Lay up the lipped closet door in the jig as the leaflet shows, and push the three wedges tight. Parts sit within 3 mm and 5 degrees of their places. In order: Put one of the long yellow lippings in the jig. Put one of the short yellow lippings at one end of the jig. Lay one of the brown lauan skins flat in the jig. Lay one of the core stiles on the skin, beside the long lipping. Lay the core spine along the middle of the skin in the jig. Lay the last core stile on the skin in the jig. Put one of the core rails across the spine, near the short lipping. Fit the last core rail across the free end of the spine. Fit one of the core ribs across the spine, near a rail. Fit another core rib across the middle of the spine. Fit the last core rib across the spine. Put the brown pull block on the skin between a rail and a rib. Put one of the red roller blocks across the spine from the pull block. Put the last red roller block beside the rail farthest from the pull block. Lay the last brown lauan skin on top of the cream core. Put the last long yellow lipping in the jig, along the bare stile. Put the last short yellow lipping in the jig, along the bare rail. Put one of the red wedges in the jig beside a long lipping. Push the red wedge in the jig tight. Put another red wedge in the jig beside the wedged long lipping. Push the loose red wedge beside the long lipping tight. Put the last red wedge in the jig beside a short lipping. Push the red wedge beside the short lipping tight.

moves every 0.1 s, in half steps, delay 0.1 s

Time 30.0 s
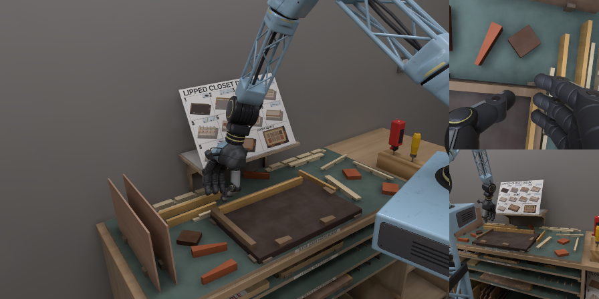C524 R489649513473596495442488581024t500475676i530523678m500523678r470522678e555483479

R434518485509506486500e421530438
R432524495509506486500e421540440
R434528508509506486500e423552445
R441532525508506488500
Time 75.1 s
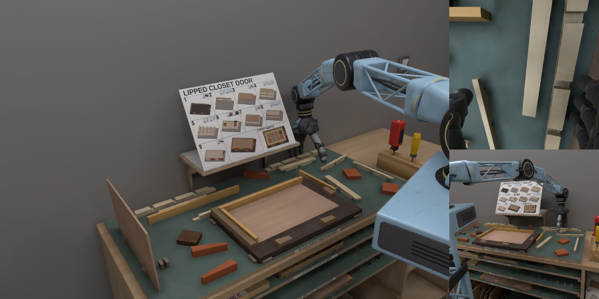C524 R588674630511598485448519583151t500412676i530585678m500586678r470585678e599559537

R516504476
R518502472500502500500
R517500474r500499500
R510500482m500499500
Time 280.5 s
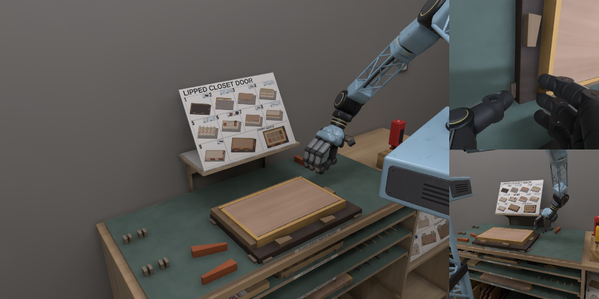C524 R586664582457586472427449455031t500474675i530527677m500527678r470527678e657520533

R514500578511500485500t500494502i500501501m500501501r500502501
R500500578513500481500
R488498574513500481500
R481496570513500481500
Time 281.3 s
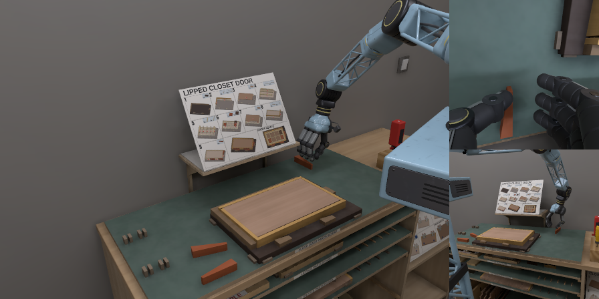C524 R587664612478596485418473450032t500471676i530526678m500527678r470526678e632525538

R471506564514500482500
R471512556512500483500
R478516541509500486500
R488512523
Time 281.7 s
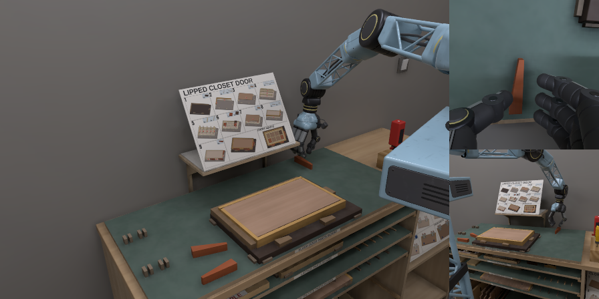C524 R581665626490599493415488448032t500471676i530526678m500527678r470526678e616534539

hold
hold
R500500500
hold
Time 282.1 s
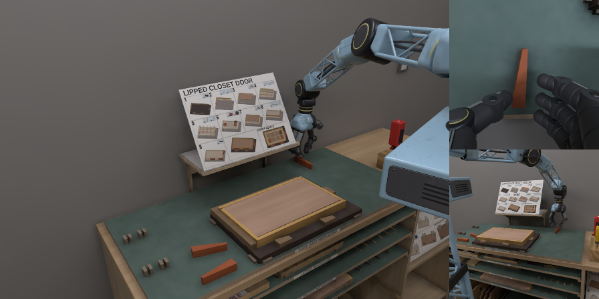C524 R579667630495600496415494448032t500471676i530526678m500527678r470526678e612538539

hold
hold
hold
R502520501
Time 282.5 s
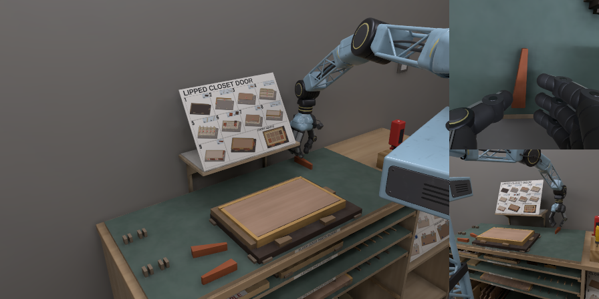C524 R579667630495600496415494448032t500471676i530526678m500527678r470526678e612538539

R506540502502498501500
R504546501
R501536503
R500520500
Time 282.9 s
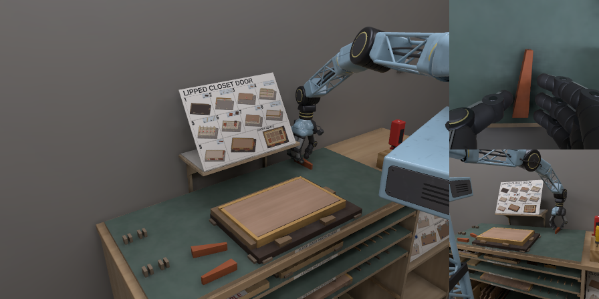C524 R580675631495600497415494447032t500471676i530526678m500527678r470526678e612544538

hold
hold
Rt500502500i500498500m500498500r500498500
R500500500t500505500i500495500m500495500r500495500
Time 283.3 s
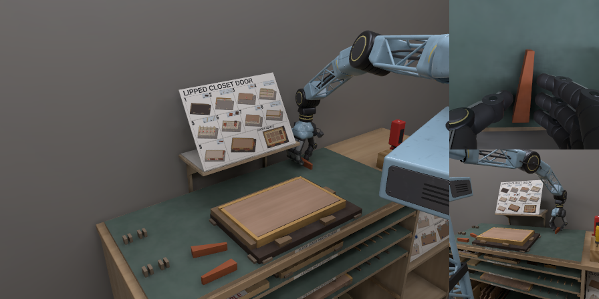C524 R580676631495600497415494447032t500471676i530526678m500526678r470526678e611547538

Ri500495500m500495500
Rt500505500i500495500m500495500r500495500
Rt500505500i500495500m500495500r500495500
Rt500505500i500495500m500495500r500495500
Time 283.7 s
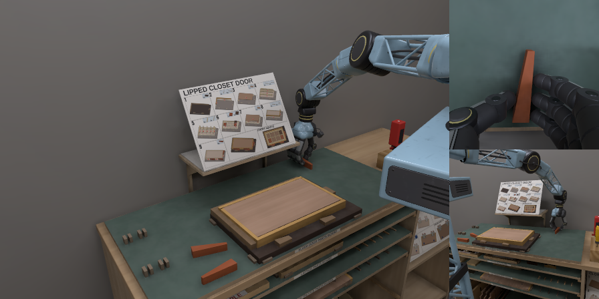C524 R580676631495600497415494447023t500476676i530522678m500522678r470522678e611547538

Rt500505500i500495500m500495500r500495500
Rt500501500i500499500m500499500r500499500
Rt500506498i500497499m500497499r500497499
Rt500512495i500495497m500495497r500494497
Rt500515494i500493497m500492497r500492497
Rm500493497
Rt500515495i500492498m500492498
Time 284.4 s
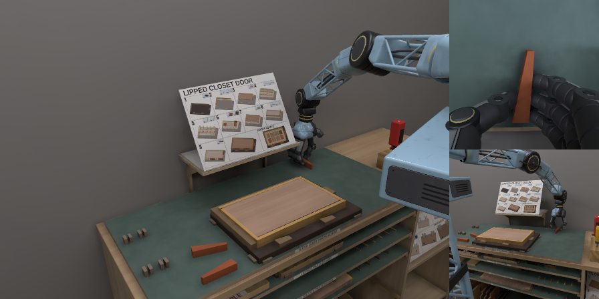C524 R580676631495600497415494447016t500479676i530518678m500518678r470518678e611547538

Rr500492498
hold
R501496498
R504474489499504502500
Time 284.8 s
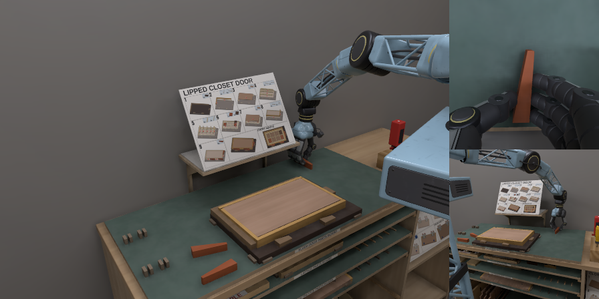C524 R580676631495600497415494447016t500479676i530518678m500518678r470518679e611547538

R510454476499510504500
R519456456498520506500
R526472435496526507500
R532482422495532509500
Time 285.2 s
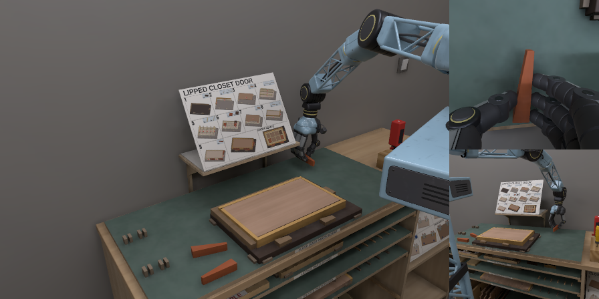C524 R583669624491600497410491456016t500479676i530518678m500518678r470518679e617532539

R534484416495536509500
R531482418495534509500
R523480423495530509500
R517476421497532510500
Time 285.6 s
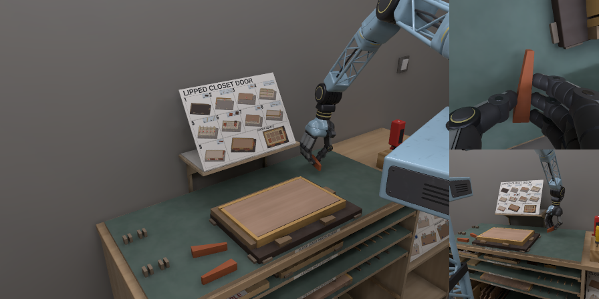C524 R589665606484599498403484480016t500479676i530518678m500518678r470518679e627512537

R511470415497534510500
R502468417497532510500
R489472425499526510500
R473478428499526508500
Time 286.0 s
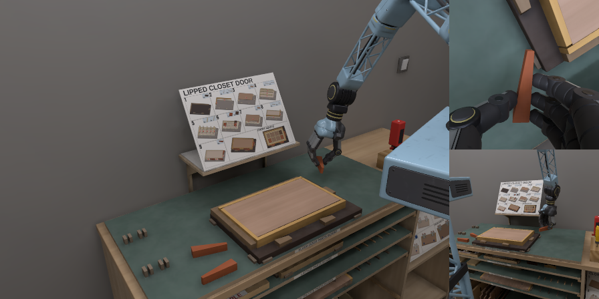C524 R590660591478598502402478501016t500479676i530518678m500518678r470518679e635496532

R457478425499528508500
R448478428499526508500
R446482434500524506500
R442488433500526506500
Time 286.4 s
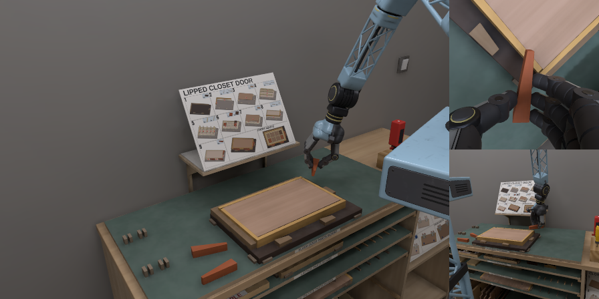C524 R581654574472596508407471522016t500479676i530518678m500518678r470518679e633486528

R434490424501528509500
R439490423502528507500
R450492429502524507500
R456498422504524508500
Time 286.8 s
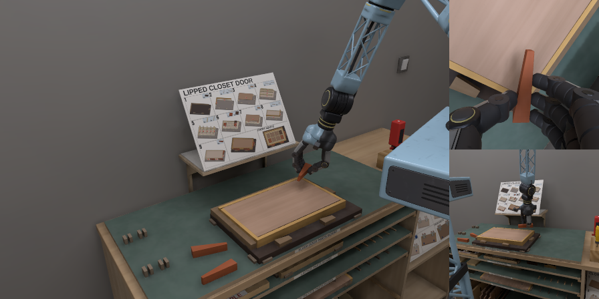C524 R569652560470594515414467539016t500479676i530518678m500518678r470518679e625479525

R461502407504528508500e483502501
R469506395504528506500e487512506
R477512391505526504500t500514494m500492497r500491496e489526513
R484516394504526506500
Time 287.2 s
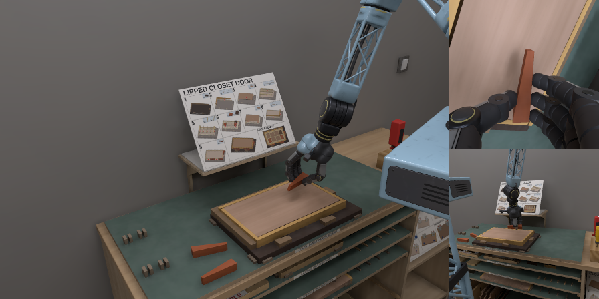C524 R560652538469592525427460555016t500479676i530518678m500518678r470518679e621479525

R489516398504524506500
R493516399505522504500
R494518401505520504500
R496522398505522504500e469588530
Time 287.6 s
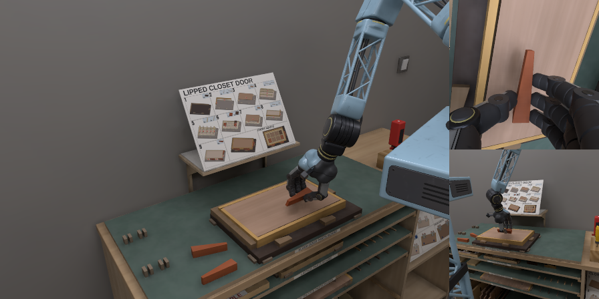C524 R558655516471590533439456566016t500479676i530518678m500518678r470518678e618489530

R496526398505522504500e461608529
R497530413503518503500e458606524
R496532436503514503500e465594518
R499522464502508501500e477562507
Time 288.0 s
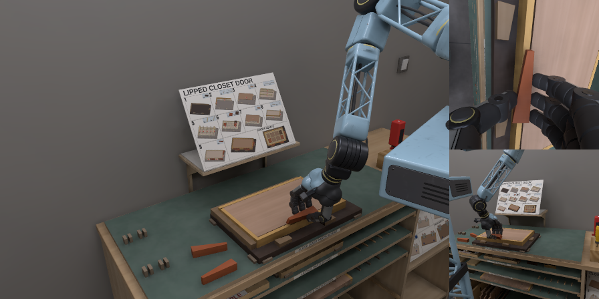C524 R557660497474588540451452573015t500479676i530518678m500518678r470518678e611509536

hold
hold
R500500500
hold
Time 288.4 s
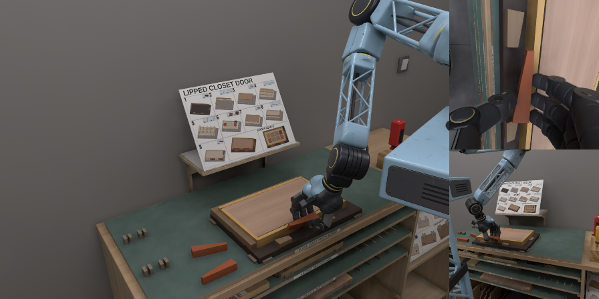C524 R558662494475587541453451574016t500479676i530518678m500518678r470518678e608517537

hold
R500508500502500501500
R500518500501500503500
R499522497501502503500
R500518500501502503500t500511496i500494498m500494498r500494498
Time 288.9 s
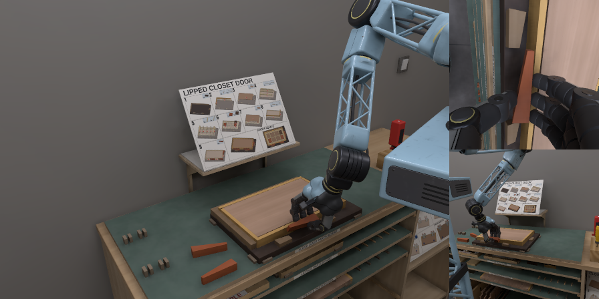C524 R557664494474587542453451573016t500479676i530518678m500518678r470518678e608519537

R501510498t500504499i500498500m500498500r500498500
R500504500t500499500i500501500m500501500r500501500
hold
Rt500499500i500501500m500501500
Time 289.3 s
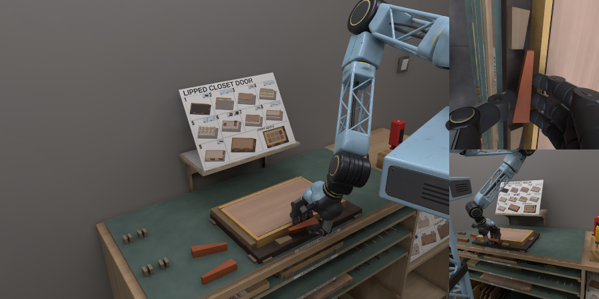C524 R557667494473587542454450574017t500478676i530518679m500519679r470519678e608523537

Ri500502500m500501500r500501500
Rt500498500i500504500m500503500r500503500
Rt500494500i500508500m500508500r500506500
Rt500494500i500509500m500508500
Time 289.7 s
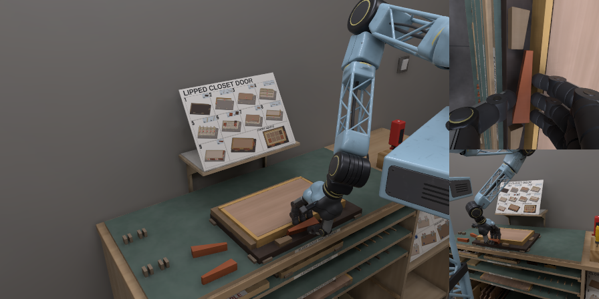C524 R557667494473587542454450573020t500477676i530519678m500519678r470520678e608523538

Rt500496500i500508500m500506500
Rt500499500
Ri500500499m500500499
Ri500498500m500499500
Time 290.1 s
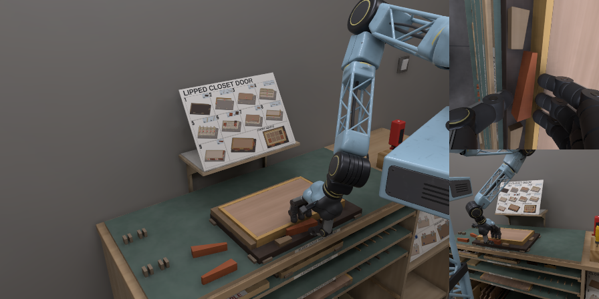C524 R557667494473587542454450573032t500472676i530528678m500527678r470525678e608523537

Ri500497500
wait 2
R520496511501500503500t500499499i500501500m500501500r500502500
R539492523503500503500t500496499i500505500m500504500r500505500e551486504
R548490533t500494500i500507500m500506500r500507500e561480501
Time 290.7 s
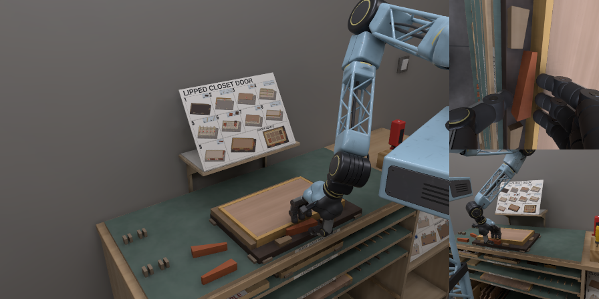C524 R558667495473586543455449573031t500472676i530526678m500526678r470526678e610522538

R543492537502500501500t500494500e555474499
R524494542502500501500e541472497
R507496544e523470495
R485500533m500501500
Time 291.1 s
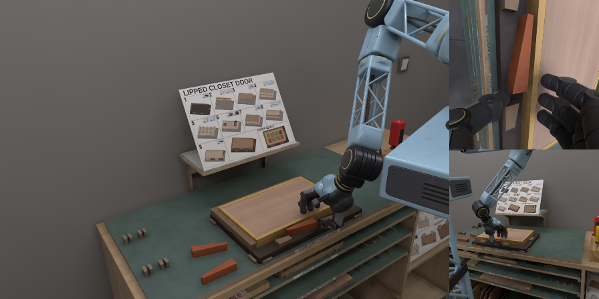C524 R567665502472585544455448573042t500467676i530532678m500531678r470532678e621517538

R468502519
R456504498
R455504483
R457504477
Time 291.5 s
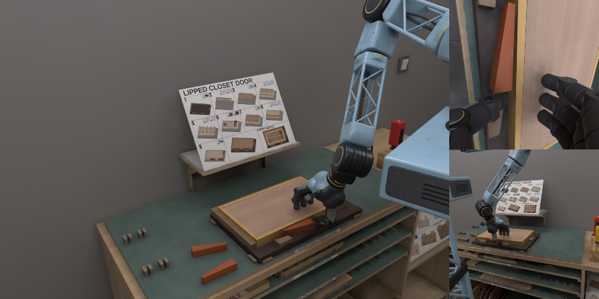C524 R561665507472585544455448572044t500465676i530533678m500532678r470533678e617515537

R458502476e460520500
R459502476
R463502477
R470502482
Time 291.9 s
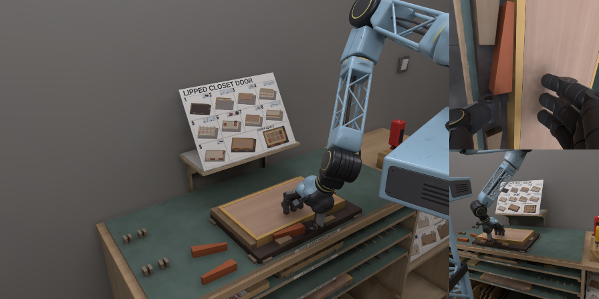C524 R553666503472585544455448572044t500465676i530533678m500532678r470533678e608519537

R477502486
R480502489
R482502490
R490500492
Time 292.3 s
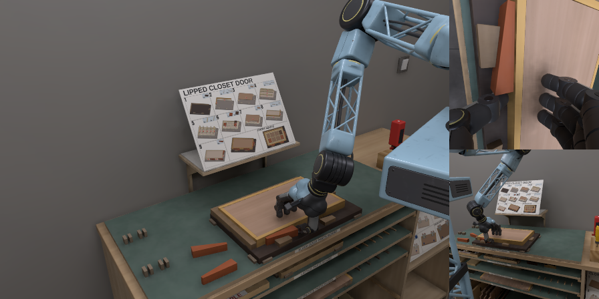C524 R547667499472585544455448572044t500465676i530533678m500532678r470533678e601520536

R495500496
hold
hold
R497500497
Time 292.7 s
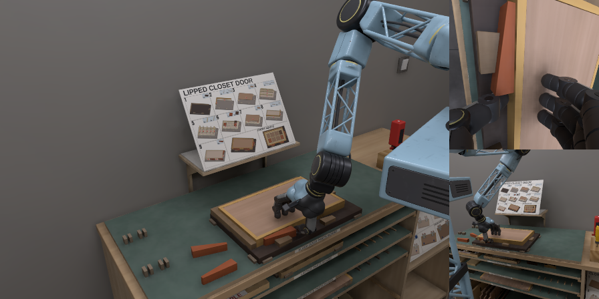C524 R546667499472585544455448572044t500466676i530533678m500532678r470533678e600521536

R497500497
R497500497
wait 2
R495500496
hold
R495500496t500499500
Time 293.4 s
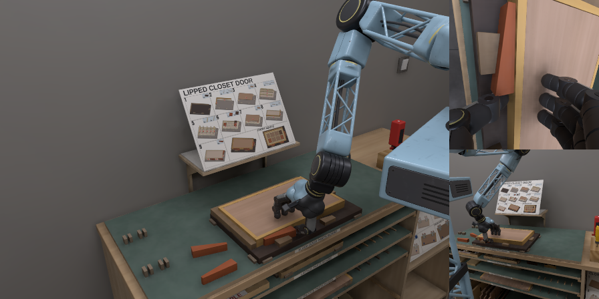C524 R545667498472585544455448572044t500466676i530533678m500532678r470533678e599521536

hold
hold
R504486501e518486504
R508470502497500501500t500501500i500498500m500498500r500498500e523468499
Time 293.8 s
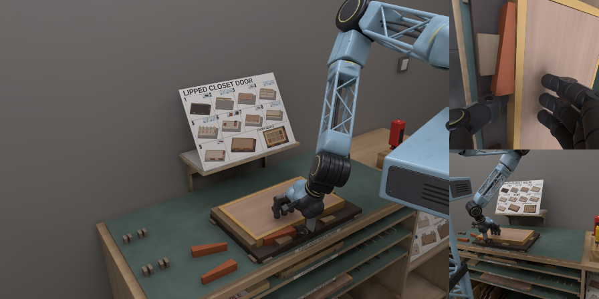C524 R545666498472585544454448572044t500465676i530533678m500532678r470533678e599521536

R497454491492500498500t500505500i500495500m500494500r500494500e507440492
R478450476487498494500e483426482
R454460462486496491500t500505500i500496500e457434477
R441476455486496491500t500502500i500499500e437452473
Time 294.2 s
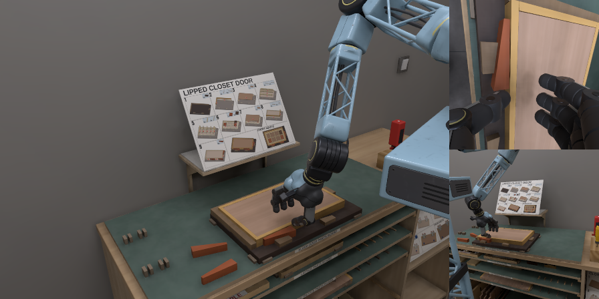C524 R543657495474588539452453574036t500469676i530529678m500528678r470528678e600510534

R433488453486496491500t500506498i500496499m500496499r500496499e427468472
R430496452486496491500t500501500i500499500m500499500r500499500e425480471
R431502452488496492500m500501500r500501500e429490473
R437506456488496492500m500502500r500502500e435496472
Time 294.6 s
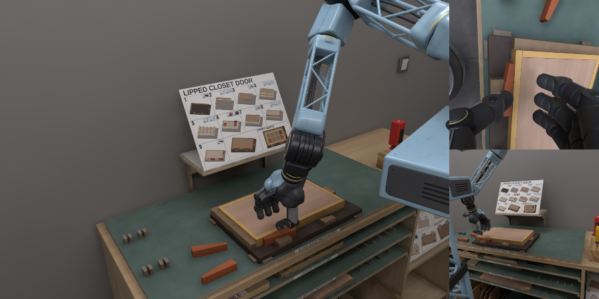C524 R529656485479593529447464577030t500472675i530526678m500525678r470525678e585503528

R437506456488496492500r500501500e439498474
R434508457490496492500e437500473
R431512454488496492500e433506467
R428514451488496492500e435508468
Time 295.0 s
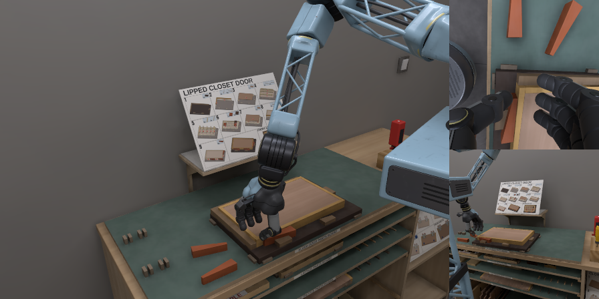C524 R517657477484596523443472578033t500471676i530527678m500527678r470527678e571502522

R430516452487496494500e440514470
R435516455487496494500e446518472
R436516458488496492500e450520473
R437516460490496492500e452524474
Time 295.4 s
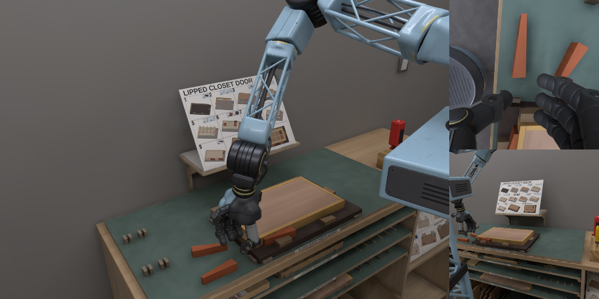C524 R503661466489598514440482578033t500471676i530527678m500527678r470527678e557505515

R446520465491496495500
R461522472493498496500
R480514485
R493504496498498499500
